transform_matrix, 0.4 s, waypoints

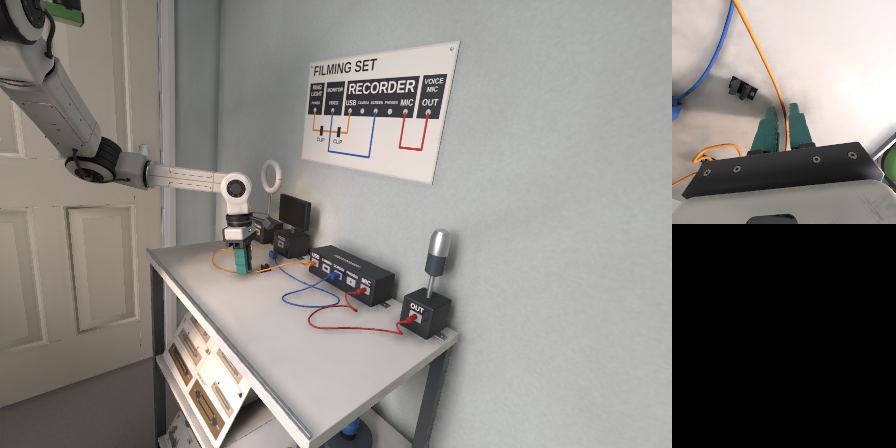R 762 18 21, 9 -11 -99, -77 -64 0, 18. Base. Camera 353 -712 383, 69 68 -25, 72 -69 12
matrix: 0.634 -0.769 0.087 0.762 -0.760 -0.640 -0.112 0.018 0.141 0.005 -0.990 0.021; gripper: 0.018
base: 0.000 0.000 0.000

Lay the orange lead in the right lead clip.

matrix: 0.635 -0.768 0.088 0.761 -0.760 -0.641 -0.112 0.018 0.143 0.004 -0.990 0.018; gripper: 0.014
